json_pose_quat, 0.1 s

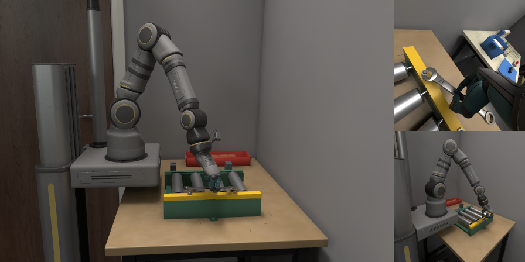R 335 -221 97, 5 23 -97, 29 -94 -21, 3, tips 14 26 91, 16 46 91, 5 38 53. Base. Camera 204 -1097 465, 9 97 -21, 100 -9 1
{"arm": {"position": [0.335, -0.221, 0.097], "rotation": [0.110, -0.983, -0.143, -0.040], "gripper": 0.003, "thumb": [0.014, 0.026, 0.091], "index": [0.016, 0.046, 0.091], "middle": [0.005, 0.038, 0.053]}, "base": [0.000, 0.000, 0.000]}

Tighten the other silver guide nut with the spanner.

{"arm": {"position": [0.353, -0.235, 0.105], "rotation": [0.140, -0.953, -0.268, -0.023], "gripper": 0.000, "thumb": [0.015, 0.031, 0.088], "index": [0.016, 0.042, 0.089], "middle": [0.005, 0.037, 0.053]}}
